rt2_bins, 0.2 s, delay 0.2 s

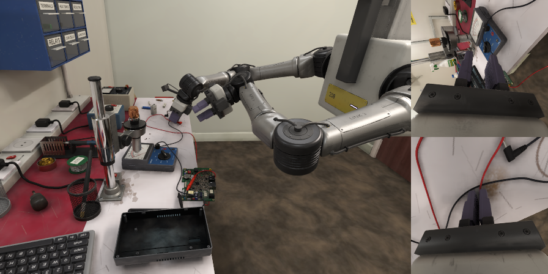R 672 -248 19, 40 -17 -90, -40 -92 0, 5. L 591 -4 142, 85 14 -50, -51 -2 -86, 24. Base. Camera 671 746 438, -13 -88 -45, -99 12 5

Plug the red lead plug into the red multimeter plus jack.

0 126 135 140 126 138 104 254 128 121 123 130 121 135 201 128 128 128
